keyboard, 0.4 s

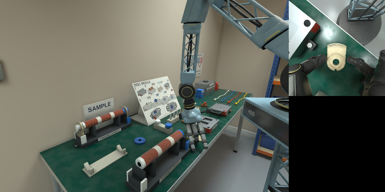R 285 467 778, 24 97 -1, -12 2 -99, 60, tips 0 -43 166, 30 124 157, 0 41 168, -30 125 156. Base. Camera 482, 0 28 96, 100 0 0

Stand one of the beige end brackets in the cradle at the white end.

> d2 f8 s1 x14 thumb 0 6 -8 middle 0 -9 -10
